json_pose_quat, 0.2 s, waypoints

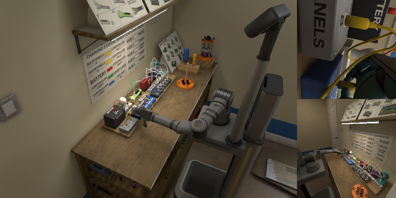R 582 108 63, 22 -77 -59, 98 16 15, 0, tips 11 30 90, 16 46 91, 5 38 53. Base. Camera 9 1081 1002, 36 -72 -60, -89 -45 0
{"arm": {"position": [0.582, 0.108, 0.063], "rotation": [0.384, 0.604, 0.658, -0.236], "gripper": 0.000, "thumb": [0.011, 0.030, 0.090], "index": [0.016, 0.046, 0.091], "middle": [0.005, 0.038, 0.053]}, "base": [0.000, 0.000, 0.000]}

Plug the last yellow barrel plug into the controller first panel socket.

{"arm": {"position": [0.578, 0.108, 0.054], "rotation": [0.382, 0.603, 0.658, -0.239], "thumb": [0.018, 0.052, 0.074], "index": [0.021, 0.025, 0.074]}}
